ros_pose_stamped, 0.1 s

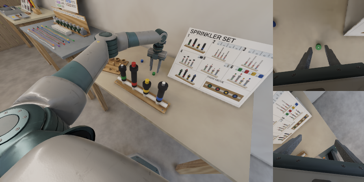R 603 -348 418, 0 0 -100, -83 -55 0, 128. L 770 221 48, 0 0 -100, 1 -100 0, 48. Base. Camera 124 36 570, 56 31 -77, 48 -88 0
right_pose: {position: {x: 0.6030, y: -0.3478, z: 0.4182}, orientation: {x: -0.881, y: 0.472, z: -0.001, w: 0.001}}
right_gripper: {position: 0.1280}
left_pose: {position: {x: 0.7700, y: 0.2215, z: 0.0484}, orientation: {x: 1.000, y: 0.003, z: 0.000, w: 0.001}}
left_gripper: {position: 0.0480}
base: {forward: 0.0000, left: 0.0000, turn_left: 0.000}

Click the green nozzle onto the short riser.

right_pose: {position: {x: 0.6032, y: -0.3476, z: 0.4181}, orientation: {x: -0.881, y: 0.472, z: -0.001, w: 0.000}}
left_pose: {position: {x: 0.7708, y: 0.2219, z: 0.0393}, orientation: {x: 1.000, y: 0.003, z: 0.001, w: 0.002}}
base: {forward: 0.0000, left: -0.0001, turn_left: 0.000}
